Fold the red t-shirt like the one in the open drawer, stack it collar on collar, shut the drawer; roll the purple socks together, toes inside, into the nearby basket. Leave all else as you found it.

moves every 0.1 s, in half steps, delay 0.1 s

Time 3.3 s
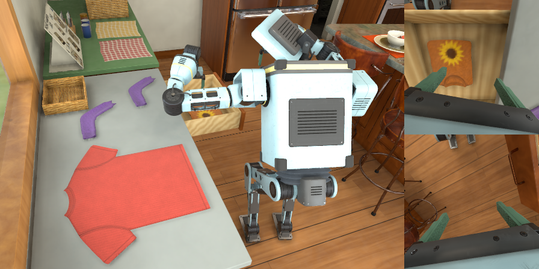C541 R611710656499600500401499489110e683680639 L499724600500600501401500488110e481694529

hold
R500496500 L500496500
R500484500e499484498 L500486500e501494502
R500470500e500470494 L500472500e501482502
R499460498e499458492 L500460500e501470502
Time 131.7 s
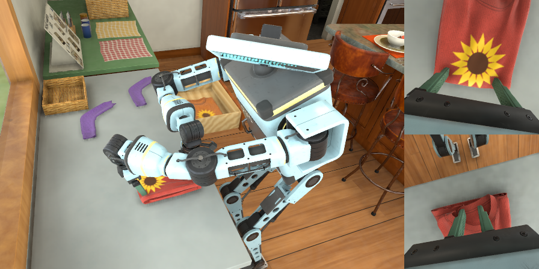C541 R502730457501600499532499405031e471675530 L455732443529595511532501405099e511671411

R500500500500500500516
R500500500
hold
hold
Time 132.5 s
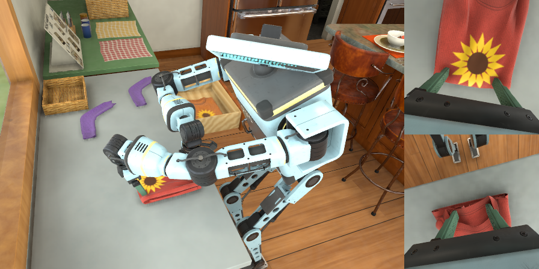C541 R502731458501600499532499405063e471675530 L455732443529595511532501405099e511671411

R500500500500500500516
hold
R501500502
hold
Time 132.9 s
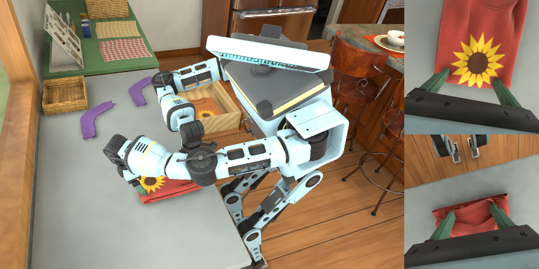C541 R502731458501600499532499405079e471675530 L455732443529595511532501405099e511671411

hold
R500500500
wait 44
R500500500500500500515
hold
hold
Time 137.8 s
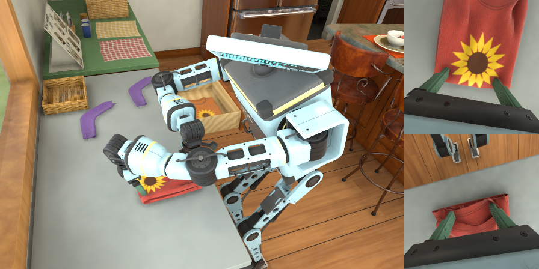C541 R503731458501600499532499405093e471675530 L455732443529595511532501405099e511671411

R501500502
R501500502500500500516
hold
hold
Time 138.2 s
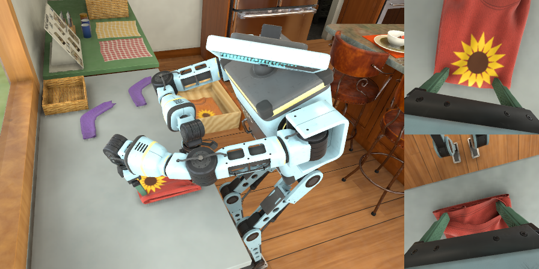C541 R503730458501600499532499405109e471675530 L455732443529595511532501405099e511671411

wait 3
R500500500503500501500
R502496499510500503500
R501490497517500507500
R502488493522500507500
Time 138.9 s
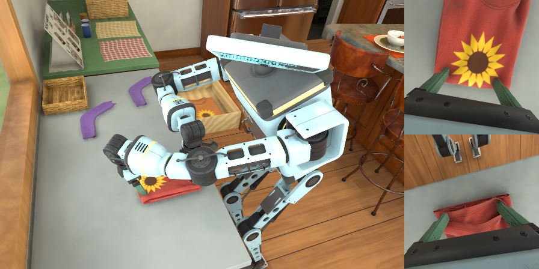C541 R503730458499600504532504405109e472673526 L455732443529595510532501405099e511671411

R504490488521500506500
R507492483516500505500e510482450
R510496480510500505500e510478454
R510498480505500502500e507478466
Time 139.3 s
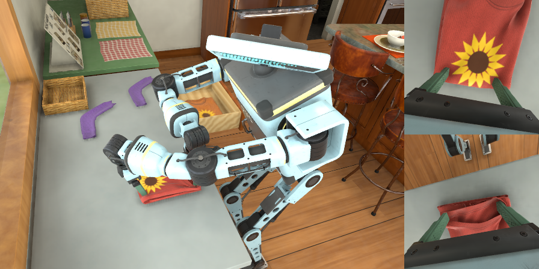C541 R504728455494598518531519407109e474669515 L455732443529595511532501405099e511671412

R510498480e506482475
R510500480e507492478
R509500478
R508496480
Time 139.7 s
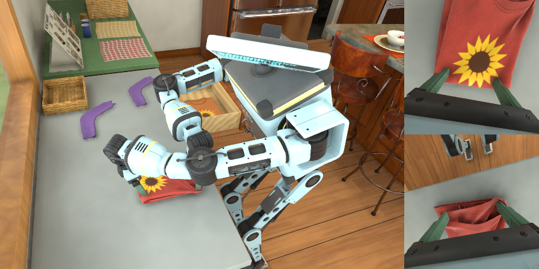C541 R506728451493598519531520407109e476667509 L455732443529595511532501405099e512671412

R507490483
R506478487497500499500
R504468492495500498500
R500468500495500498500
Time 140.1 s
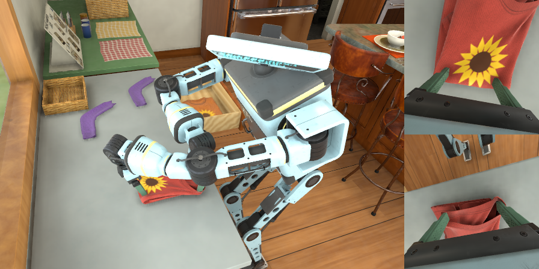C541 R508724448494598518531519407109e476665507 L455732443529595511532501405099e512671412

R498472507493500498500
R496470512490500497500
R494466513490500495500
R494466515490500497500
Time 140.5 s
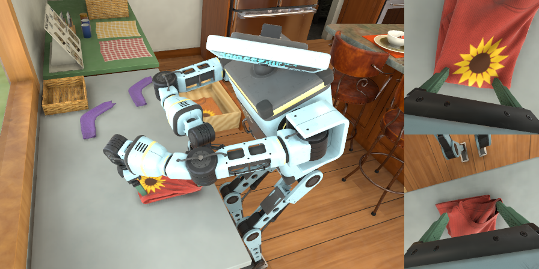C541 R507717449496599512531513406109e473662513 L455732443529595511532501405099e512671412

R495468516490500497500
R494468521492500496500
R493470523492498496500
R494472525492498496500
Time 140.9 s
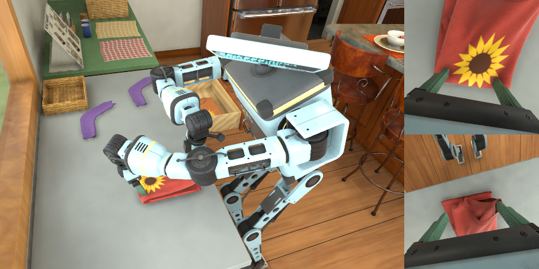C541 R506710453498600505531506405109e470659521 L455732443529595511532501405099e512671412

R493474528493500498500
R494480525495502498500
R494484521495500498500
R496492512
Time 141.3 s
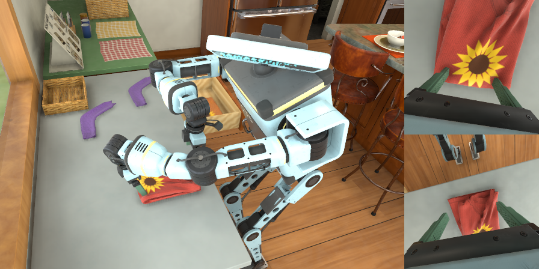C541 R505705459500600500532500405109e468658529 L455732443529595511532501405099e512671412

R499498504500500500500
R500500500
hold
hold
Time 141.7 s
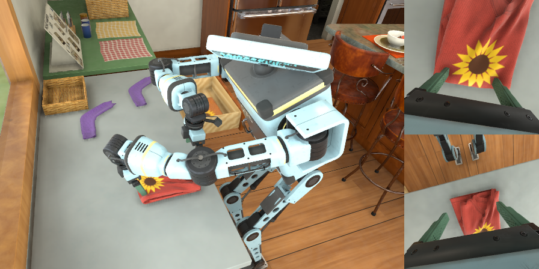C541 R504704460500600499532499405109e468658529 L455732443529595511532501405099e512671412

R500500500
R500500500500500500497 L502496499
R498500501498500501500 L502484499498500501500
R497502503496500499492 L500468500
R496502506495500498500 L499452498497500503500
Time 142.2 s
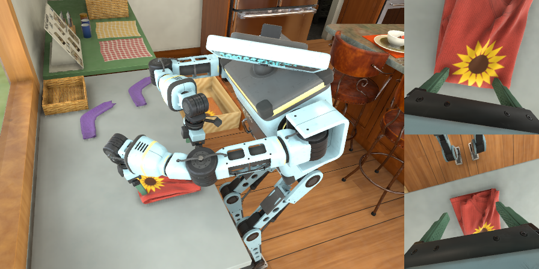C541 R504704460500600498532498405100e468658530 L456729443529595510532500405099e511670410

R494504506492500496490 L501446497498500505500
R494504506490500497500 L504448494498500507500
R492504509490500497489 L513460487501500510489
R491504510490500497500 L529468480505500513500
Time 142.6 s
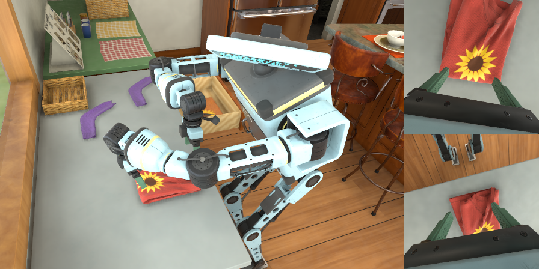C541 R503704462503600492532492406082e468660537 L456718442524597508532500405099e513666401

R491504510490500497489 L545478472510498516475e540510400
R492504509490500495500 L559480467515498518500e555516388
R494504508490500497489 L569484466519498519473e570524388
R492504509489500498500 L577486465524498519500e583528391
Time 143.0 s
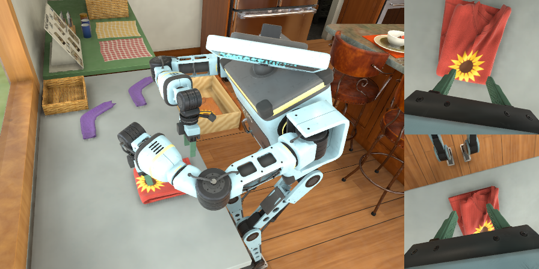C541 R501705464506599484531483407060e468663544 L467713436510598516532512406063e524670378

R490504508489500498489 L581486470526498521475
R492504509490500495500 L578492482525498519500
R492502509490500495489 L576498493524498515483
R491504510490500497500 L574502506526498514500
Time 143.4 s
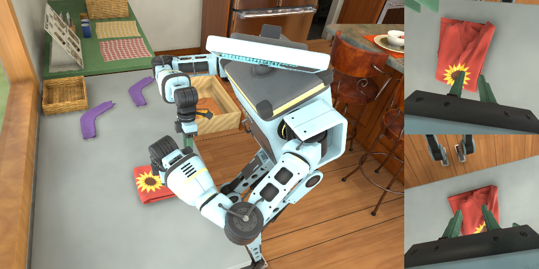C541 R499706466508597476531475408037e469666552 L484711431495594534530534411024e545676359

R491504510490500497489 L577510516528498514483
R492504509489500498500 L579520522528496514500
R492504509489500498478 L575528523525496512500
R491504510490500495500 L561534519520498508500e577512478
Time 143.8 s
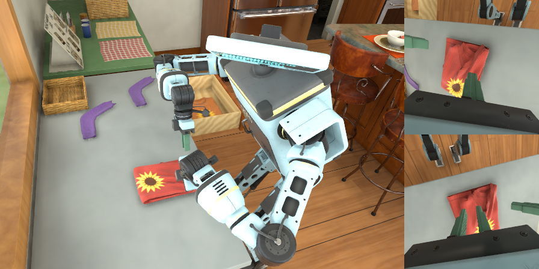C541 R497707468510594468530467411015e470668560 L501714434484584552527554420000e566682351

R491502510490500497500 L543538515512500504500
R494504506492500496500 L521540512
R496502506493500498500 L508542510503500501500
R495502504495500498500 L499536509
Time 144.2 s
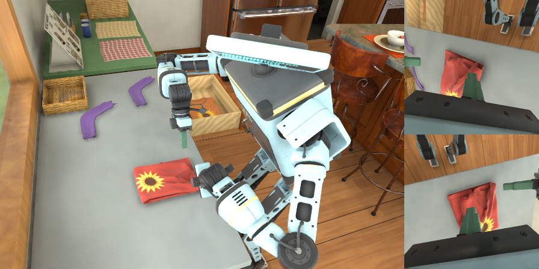C541 R495707469513592462529460413000e473670566 L509722437481579558525561425000e573685350

L498524507
R498500501 L499512504
hold
hold
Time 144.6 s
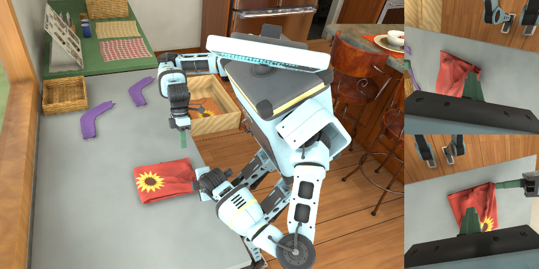C541 R494708470514591461529458414000e473670567 L509727439480579558525561425000e573687351

hold
L499502498
L499504498
L500506500
L500508500
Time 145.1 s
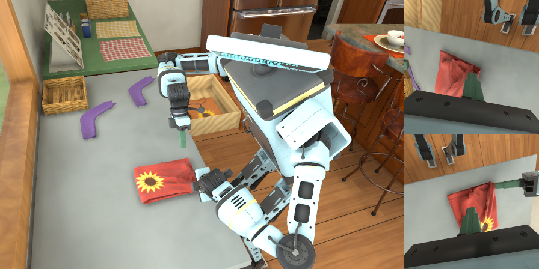C541 R494708470514591461529458414000e473670567 L509727439480579558525561425000e573687351

L498510501
L498510501
L500510500
L500510500
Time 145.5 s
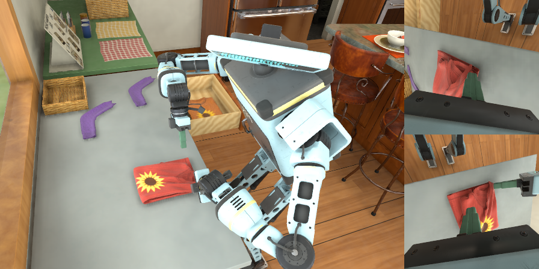C541 R494708470514591461529458414000e473670567 L509730439480579558525561425000e573688351

L500510500
L498510501
L498508501
L500506500
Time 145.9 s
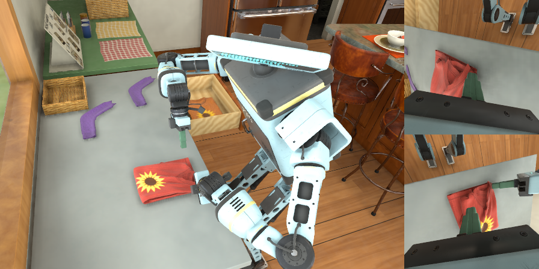C541 R494708470514591461529458414000e473670567 L509732439480579558525561425000e574689352

hold
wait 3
L500502500
hold
L499502503
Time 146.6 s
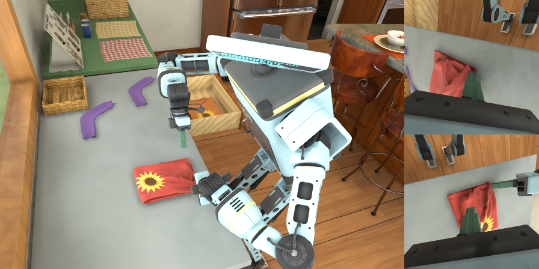C541 R494708470514591461529458414000e473670567 L509732439480579558525561425000e574689352

L499502503
L499502503
L501502502
hold
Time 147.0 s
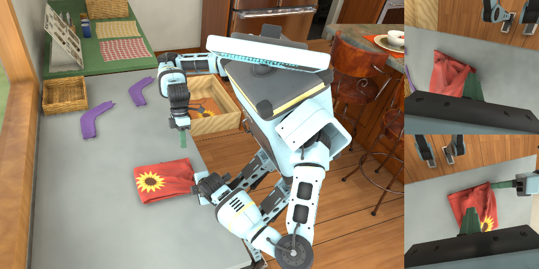C541 R494708470514591461529458414000e473670567 L509733439480579558525561425000e573690352

hold
hold
R503502490497500499500
R506502479495500498500 L498502501
R507506466493500498500
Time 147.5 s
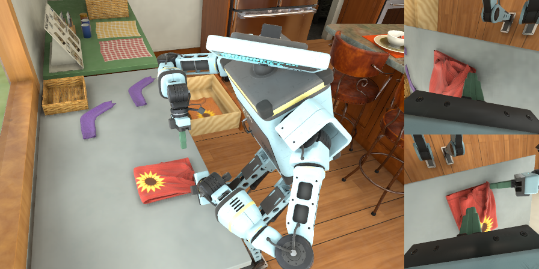C541 R495708468514590459529456415000e473671566 L508733439480579558525561425000e573690352

R508510455491500499500
R509514453489500498500
R510518454490500497500 L501502502
R509522457490500497500
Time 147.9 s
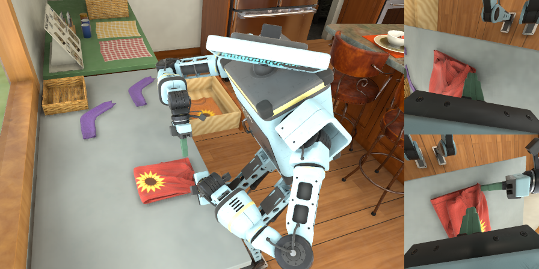C541 R497711458516587453528450418000e472675559 L508733439480579558525561425000e573690352

R510524461493500498500
R508526468496500499500
R508528474
R506532479
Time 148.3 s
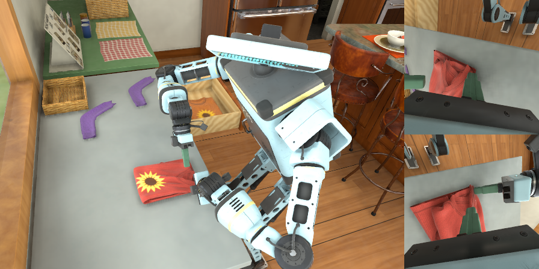C541 R499717450517585450527447420000e473681553 L508733439480579558525561425000e573690352

R506536481
R505540484e504516488
R504540488
R504534492
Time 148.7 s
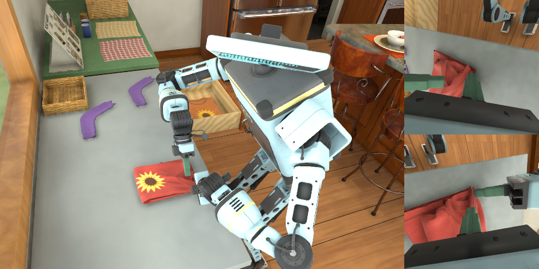C541 R500725446517585450527447420000e474684550 L508733439480579558525561425000e573690352

R501524497
R497512510504500501500
R494504521507500502500
R494500525510500503500
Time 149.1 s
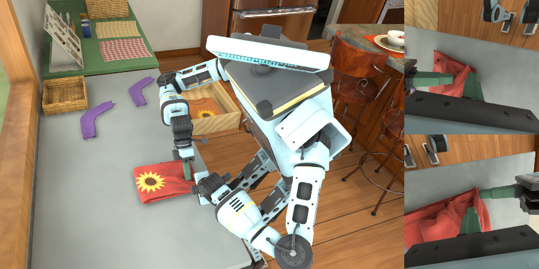C541 R500729448516586452528449419000e475685551 L508733439480579558525561425000e573690352

R494500527510502503500
R496500525510500503500
R496502525510500503500
R494502525510500503500
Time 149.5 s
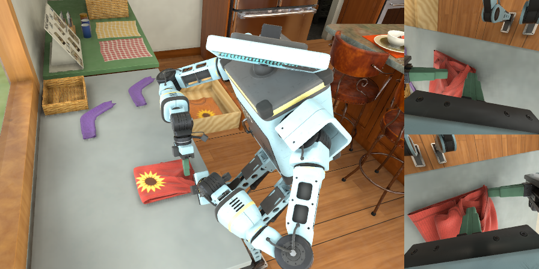C541 R499729454514590458529456415000e474683553 L508733439480579558525561425000e573690352

R494500527510500503500
R494500527512500504500
R496502525511500502500
R496502525510500503500
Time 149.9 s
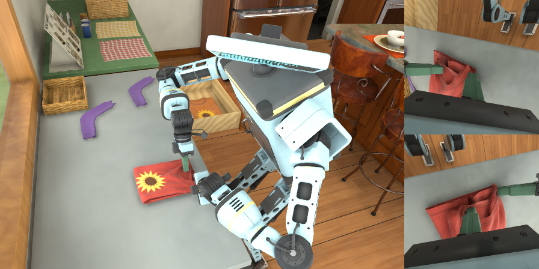C541 R498729460512593465530463412000e473681554 L508733439480579558525561425000e573690352

R494500525510500503500
R494500525510500503500 L499502503
R494502525510500503500
R494502525510500503500 L500502500
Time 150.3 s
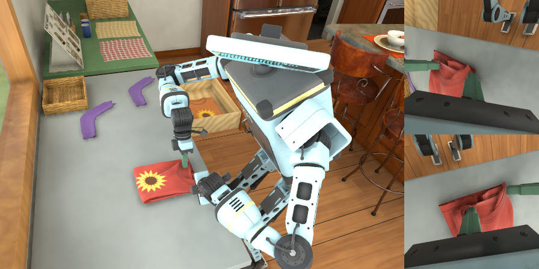C541 R496729465509596472530471409000e473679556 L508733440480579558525561425000e573690352

R494502525510500503500
R496502525511500502500
R496500525511500502500
R494500525510500503500 L500504500
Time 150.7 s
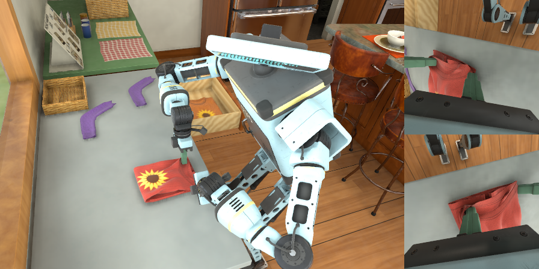C541 R495729471507598479531478407000e473677558 L508733439480579558525561425000e573690352

R494502527510500505500
R494502527510500503500
R494502525510500503500
R496502525510500503500
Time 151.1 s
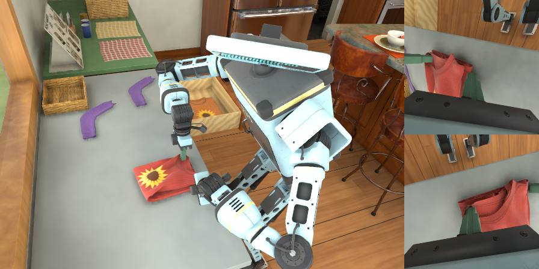C541 R494730477504599486532486406000e472676560 L508733439480579558525561425000e573690352

R496498525510500503500 L499502503
R496486520509500501500
R496474514507500502500
R498468507
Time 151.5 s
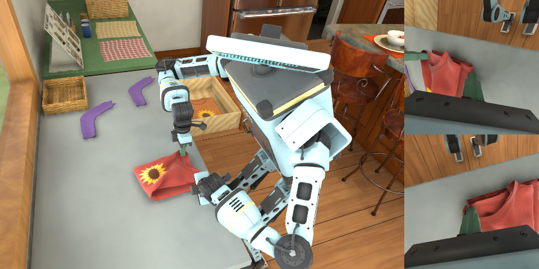C541 R493727481502600493532492406000e472673560 L508733440480579558525561425000e573690353

R499464503503500501500
R502460499504500501500e490472489
R505458496504500501522e490470482
R504458494503500501500
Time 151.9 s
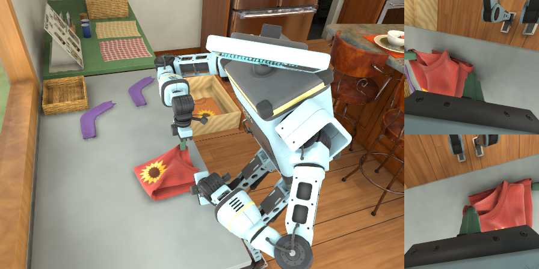C541 R494718481502600495532495405006e470667558 L508733440480579558525561425000e573690353

R506460492503500501528
R510462486504500501500
R513466483504500501515
R515468476503500501500
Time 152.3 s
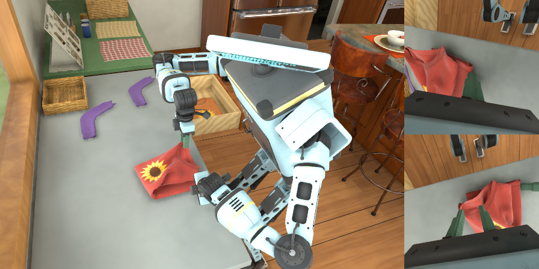C541 R496710478501600498532498405047e468663552 L508733440480579558525561425000e573690353

R518470473503500501512
R520474472
R517482475503500501500
R510492486
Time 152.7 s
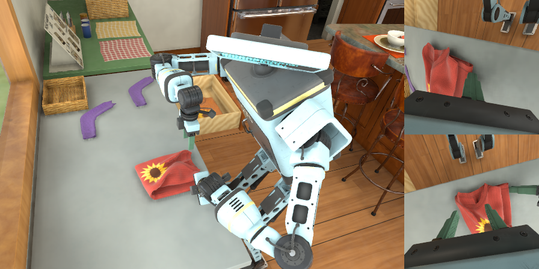C541 R500704472500600500532500405059e467660543 L508733440480579558525561425000e573690353

hold
hold
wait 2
R499500503497500499500 L502486495499500498500
R497500510495500498500 L505470490495502498500
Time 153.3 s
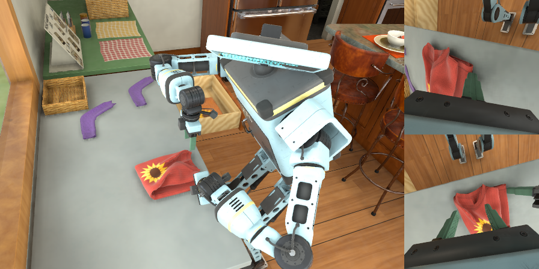C541 R500704472500600500532500405059e467660542 L509733440480579558526561425000e573690352

R497500516493500498500 L506458487488502496500
R496500518493500498497 L505456490485500494500
R494500521492500496500 L501462502480500492500
R493500523490500497496 L497472516475500489500
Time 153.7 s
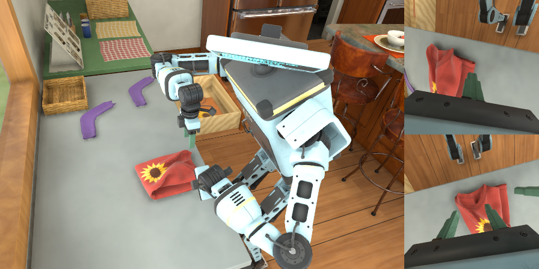C541 R500704475501600494532494405056e468661550 L510724437483585551527553420000e567686352

R494500525490500497500 L494480527471500491500
R494500525490500497500 L492486532467500490500
R495502523490500495500 L492492532467500490500
R495502523490500495497 L492498532469502489500
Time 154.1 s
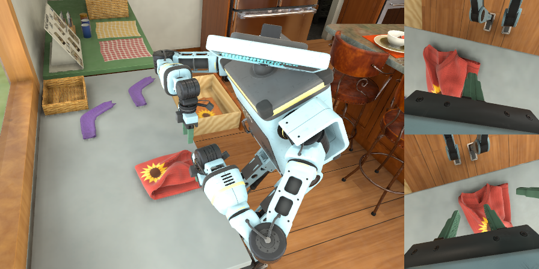C541 R498704481504599487532486406055e470663561 L508720443490595530531532410000e547685362

R495500523490500497500 L494508532469502489500
R495500523490498497500 L496518531469500489500
R494500521490500497500 L497530522474500492500
R494500519492500496500 L496536514482500496500
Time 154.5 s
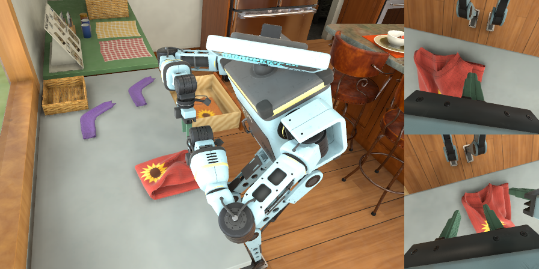C541 R497704486507598479532478408052e473664572 L507723450498600508532508406000e532684376

R497500516495500498500 L500538506490500497500e487506519
R498500511496500499497 L501536502495500498500
R498500505497500499497 L501522496
L501508491
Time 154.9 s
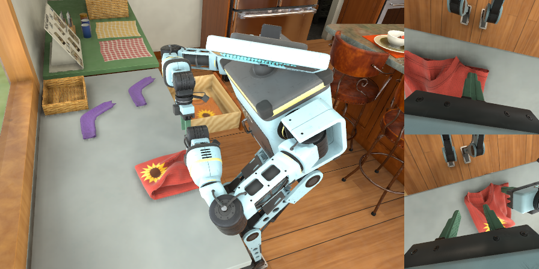C541 R496704489508597475531474409049e476664578 L507731451501600500532500405000e531686379

L504500486
L505500484
L504500482
L504500482
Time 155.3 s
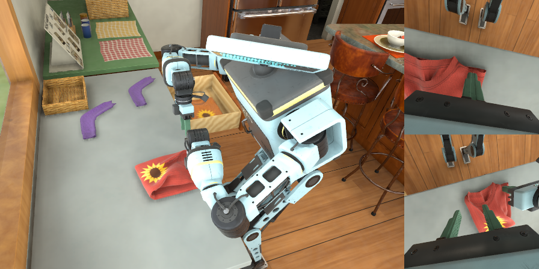C541 R496704489509596475531474409049e476664578 L508731448501600500532500405000e533686375

L504500482
L504500482
L504500482
L504500482
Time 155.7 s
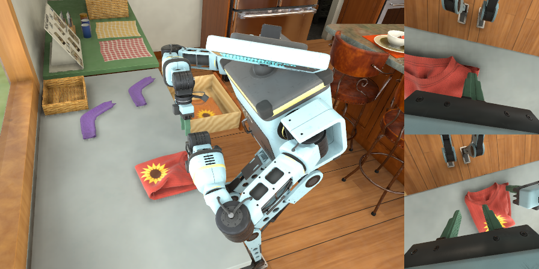C541 R496704489509596475531474409049e476664578 L509731444501600500532500405000e536685372

L503500484
L501500491
L501500496
hold
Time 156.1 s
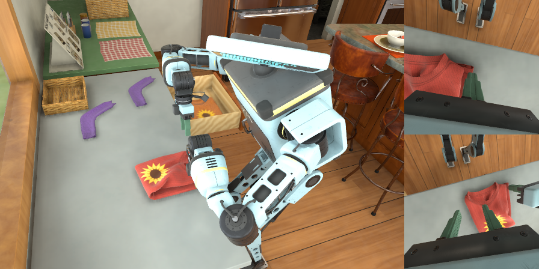C541 R496704489509596475531474409049e476664578 L509731441501600500532500405000e537685370

hold
hold
L500496500
L500490500
L500484500498500501500
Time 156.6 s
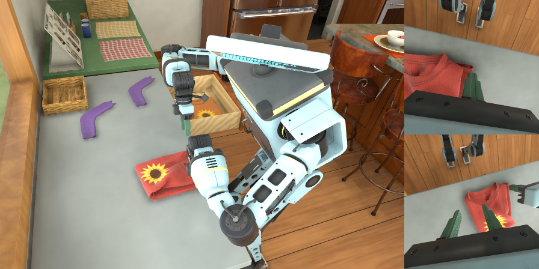C541 R496704489509596475531474409049e476664577 L509730441501600500532500405000e537685370

L500480500496500499500
L500480500496500499500e484480503
L501484502496500499500e482474504
L500488506493500498500e477474512
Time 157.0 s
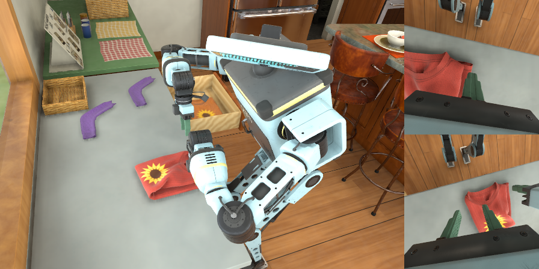C541 R496704489509596475531474409049e476665577 L509726441501600497532497405000e534681371

L499492511490500497522e473476520
R500500500 L497494516490500495500e469478527
L496494518490500495531e467480532
L496496518490500497500e469480532
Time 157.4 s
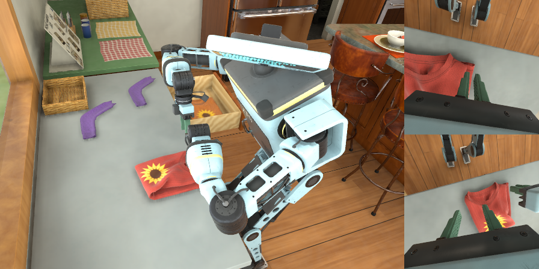C541 R496704489509596475531474409049e476664577 L509724444504599489532489406026e527676376

L498498518491500499506e474480528
L497500516493500498500e478480522
L498506511e486484513
L499514509e491490510
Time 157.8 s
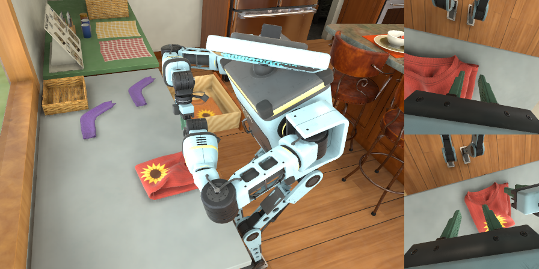C541 R496704489509596475531474409049e476664577 L508725448505599484532484407032e523672381

L498520507498500501500e492494509
L498524505e496502508
L499524504
L501520502
